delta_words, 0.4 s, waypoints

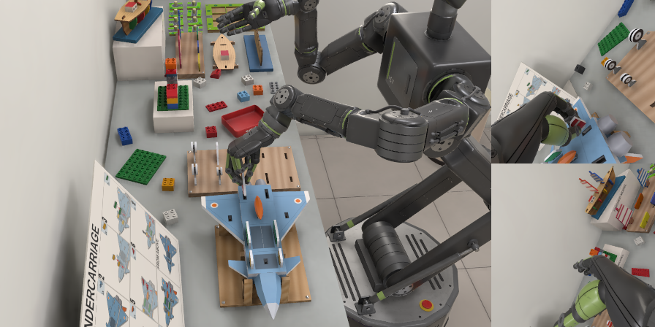R -17 737 1481, -60 -2 -80, -74 40 54, 96, tips 15 -12 123, 21 106 124, 4 106 125, -13 107 122, -28 104 102. L 9 937 1043, -1 95 -32, 100 4 9, 1, tips 15 -40 125, 23 -56 125, 7 -55 126, -10 -42 57, -22 -42 51. Base. Camera 1081, 1 65 76, 100 -2 0

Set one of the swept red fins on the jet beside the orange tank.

R right 0 L down 2 away 1 tipaway 0 close 1t501487495i500506498m499507497r500499499l501501500 B500499500
